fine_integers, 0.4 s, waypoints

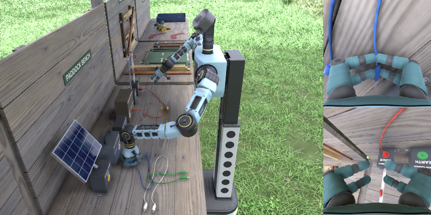R 422 -444 145, 61 -35 -71, 32 93 -18, 25, tips 19 -20 109, 19 21 109, -19 21 109, -19 -21 110. L 484 403 -6, 0 0 -100, 82 57 0, 0, tips 19 3 106, 19 -7 106, -19 -10 106, -19 12 107. Base. Camera 233 1498 977, 6 -87 -49, -100 -5 -4
42194,-44413,14497,3116,23710,-3796,2514,1865,-2032,10921,1857,2101,10927,-1857,2068,10919,-1857,-2116,10957,48370,40308,-571,14545,27784,-15,0,1854,305,10599,1857,-703,10626,-1857,-1017,10642,-1857,1220,10726,0,0,0

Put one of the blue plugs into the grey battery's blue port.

42179,-44423,14499,3116,23703,-3799,2516,1865,-2018,10914,1857,2147,10928,-1857,2053,10918,-1857,-2188,10979,48314,40265,2611,14547,27787,-19,0,1854,-979,9420,1857,1283,8538,-1857,1065,8629,-1857,-984,8475,-3,4,-1
